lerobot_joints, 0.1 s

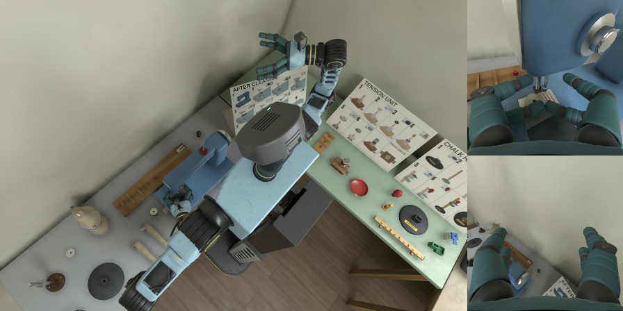R joints 12 61 66 142 -65 89 -79, 303 -265 619, 78 56 -28, 61 -79 10, 112, tips 19 -66 131, 19 66 131, -19 66 131, -19 -66 131. L joints -2 66 -78 119 92 45 40, 305 144 91, 81 -48 -32, -47 -87 13, 42, tips 19 34 128, 19 -24 121, -19 -8 108, -19 7 109. Torso joints 810. Base. Camera 0 307 1290, 18 -35 -92, -73 -68 12
{"right_j1.pos": 12.4, "right_j2.pos": 61.0, "right_j3.pos": 65.7, "right_j4.pos": 141.5, "right_j5.pos": -65.3, "right_j6.pos": 88.6, "right_j7.pos": -78.6, "right_grip.pos": 100, "right_thumb_x.pos": 18.6, "right_thumb_y.pos": -65.9, "right_thumb_z.pos": 131.1, "right_index_x.pos": 18.6, "right_index_y.pos": 65.7, "right_index_z.pos": 131.2, "right_middle_x.pos": -18.6, "right_middle_y.pos": 65.7, "right_middle_z.pos": 131.2, "right_ring_x.pos": -18.6, "right_ring_y.pos": -65.7, "right_ring_z.pos": 131.2, "left_j1.pos": -1.9, "left_j2.pos": 65.9, "left_j3.pos": -77.7, "left_j4.pos": 119.4, "left_j5.pos": 92.4, "left_j6.pos": 45.0, "left_j7.pos": 40.2, "left_grip.pos": 37, "left_thumb_x.pos": 18.6, "left_thumb_y.pos": 33.7, "left_thumb_z.pos": 127.7, "left_index_x.pos": 18.6, "left_index_y.pos": -24.0, "left_index_z.pos": 120.9, "left_middle_x.pos": -18.6, "left_middle_y.pos": -7.8, "left_middle_z.pos": 108.3, "left_ring_x.pos": -18.6, "left_ring_y.pos": 6.6, "left_ring_z.pos": 108.7, "t1.pos": 810.3, "forward.pos": 0.0, "left.pos": 0.0, "turn_left.pos": 0.0}

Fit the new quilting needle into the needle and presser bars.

{"right_j1.pos": 12.4, "right_j2.pos": 61.0, "right_j3.pos": 65.7, "right_j4.pos": 141.5, "right_j5.pos": -65.3, "right_j6.pos": 88.6, "right_j7.pos": -78.6, "right_grip.pos": 100, "right_thumb_x.pos": 18.6, "right_thumb_y.pos": -65.8, "right_thumb_z.pos": 131.2, "right_index_x.pos": 18.6, "right_index_y.pos": 65.7, "right_index_z.pos": 131.2, "right_middle_x.pos": -18.6, "right_middle_y.pos": 65.7, "right_middle_z.pos": 131.2, "right_ring_x.pos": -18.6, "right_ring_y.pos": -65.7, "right_ring_z.pos": 131.2, "left_j1.pos": -0.8, "left_j2.pos": 65.3, "left_j3.pos": -77.1, "left_j4.pos": 119.0, "left_j5.pos": 93.4, "left_j6.pos": 43.2, "left_j7.pos": 42.0, "left_grip.pos": 37, "left_thumb_x.pos": 18.6, "left_thumb_y.pos": 33.8, "left_thumb_z.pos": 127.7, "left_index_x.pos": 18.6, "left_index_y.pos": -24.3, "left_index_z.pos": 121.0, "left_middle_x.pos": -18.6, "left_middle_y.pos": -6.8, "left_middle_z.pos": 107.2, "left_ring_x.pos": -18.6, "left_ring_y.pos": 6.0, "left_ring_z.pos": 108.3, "t1.pos": 810.3, "forward.pos": 0.1, "left.pos": 0.0, "turn_left.pos": 0.0}
